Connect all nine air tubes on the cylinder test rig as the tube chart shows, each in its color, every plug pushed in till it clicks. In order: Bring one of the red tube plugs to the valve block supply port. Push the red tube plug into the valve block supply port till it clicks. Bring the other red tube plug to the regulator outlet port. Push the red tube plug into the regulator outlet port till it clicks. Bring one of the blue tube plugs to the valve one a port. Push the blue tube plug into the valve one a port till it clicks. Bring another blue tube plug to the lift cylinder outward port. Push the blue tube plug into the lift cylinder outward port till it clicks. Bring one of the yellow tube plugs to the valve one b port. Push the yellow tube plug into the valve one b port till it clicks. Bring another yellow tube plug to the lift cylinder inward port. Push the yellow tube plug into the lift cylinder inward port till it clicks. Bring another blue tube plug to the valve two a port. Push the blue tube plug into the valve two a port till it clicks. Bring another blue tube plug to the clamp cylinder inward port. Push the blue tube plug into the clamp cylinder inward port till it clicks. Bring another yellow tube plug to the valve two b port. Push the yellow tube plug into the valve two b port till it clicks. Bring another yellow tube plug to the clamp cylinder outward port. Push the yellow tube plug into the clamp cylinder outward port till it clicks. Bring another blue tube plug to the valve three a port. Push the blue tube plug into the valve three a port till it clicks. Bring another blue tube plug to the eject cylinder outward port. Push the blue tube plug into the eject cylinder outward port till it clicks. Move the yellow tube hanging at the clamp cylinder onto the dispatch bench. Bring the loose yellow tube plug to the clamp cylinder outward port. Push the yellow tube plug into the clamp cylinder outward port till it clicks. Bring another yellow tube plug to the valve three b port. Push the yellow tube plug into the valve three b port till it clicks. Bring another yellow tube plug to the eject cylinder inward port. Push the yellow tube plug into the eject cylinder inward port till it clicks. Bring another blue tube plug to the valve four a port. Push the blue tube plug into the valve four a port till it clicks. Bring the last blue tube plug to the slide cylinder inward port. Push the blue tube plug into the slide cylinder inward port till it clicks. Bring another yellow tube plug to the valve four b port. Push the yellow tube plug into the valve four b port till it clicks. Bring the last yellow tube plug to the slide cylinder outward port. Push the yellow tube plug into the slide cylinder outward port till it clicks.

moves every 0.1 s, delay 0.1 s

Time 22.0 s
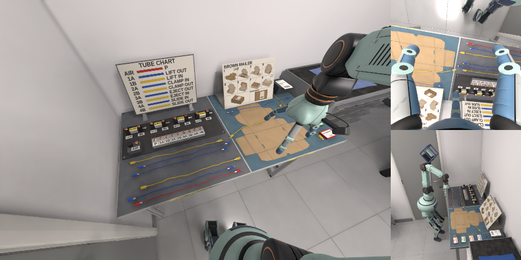C552 R581595317500600500400500508142t500418647i571541647m429541647e553510238 E503552

hold
R500496501
R500488501e500490500
R500481501501500500500e500480500
R500480502e501474500
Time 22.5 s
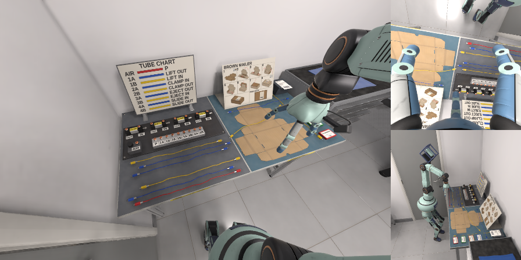C552 R581593317500600501400500508142t500418647i571541647m429541647e553511239 E503552

R500489502e501480502
R500497499499500500500
hold
hold
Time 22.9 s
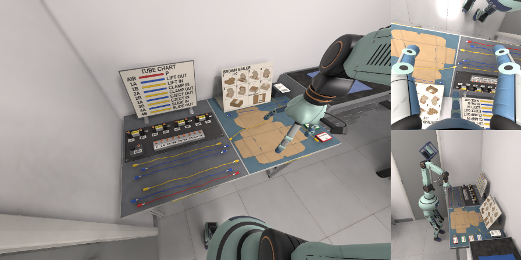C552 R581596317500600500400500508142t500418647i571541647m429541647e553509238 E503552

hold
hold
hold
B500499508
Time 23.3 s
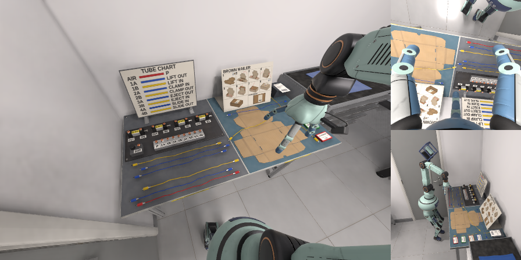C552 R581595317500600500400500508142t500418647i571541647m429541647e553509238 E503552

B501498523
B501496540
B501495553
B501494564
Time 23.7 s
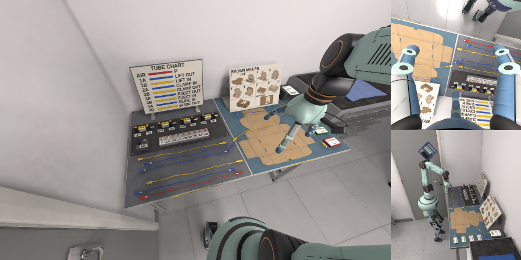C552 R581595317500600500400500508142t500418647i571541647m429541647e553509239 E503552

B502493567
B502493564
B502494558
B501496546
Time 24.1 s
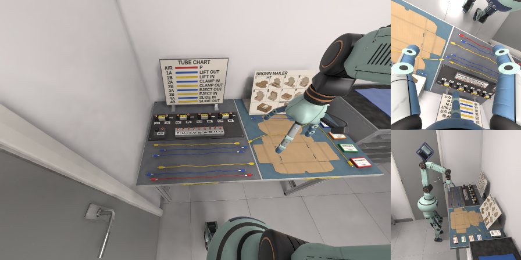C552 R581595317500600500400500508142t500418647i571541647m429541647e553509239 E504552

B500497531
B500499513
hold
hold
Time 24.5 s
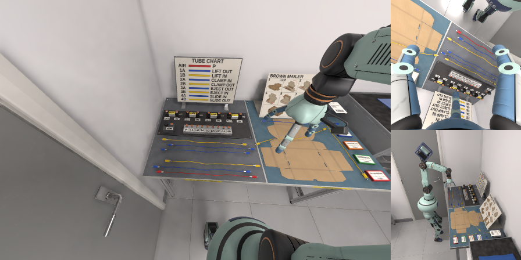C552 R581595317500600500400500508142t500418647i571541647m429541647e553509239 E503552

hold
hold
E499500
E483501
E456502
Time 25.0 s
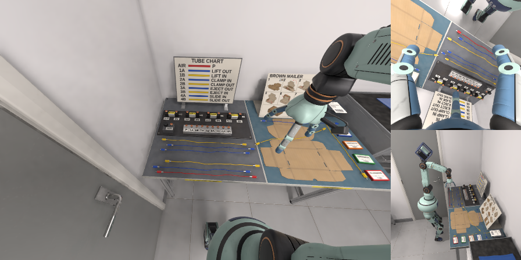C552 R581595317500600500400500508142t500418647i571541647m429541647e553509239 E503552

E428503
E415503
E426503
E452502
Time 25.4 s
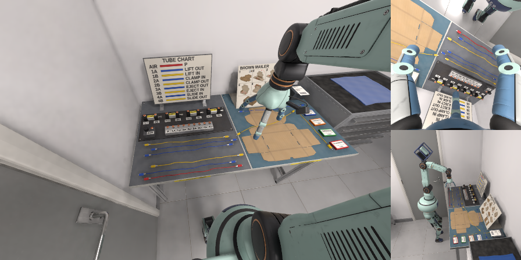C553 R558595334500600500401500484142t500418647i571541647m429541647e550509251 E490553

hold
hold
hold
hold
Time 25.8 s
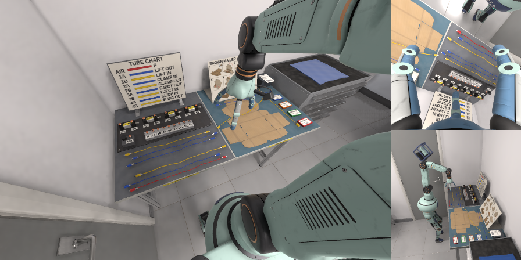C553 R540595342500600500405500468142t500418647i571541647m429541647e547509259 E480553

hold
hold
R499506499500500499500t500508500i493496500m507496500
R498513498501500497500t500512500i490494500m510494500
R497520497502500496500t500511500i490495500m510495500
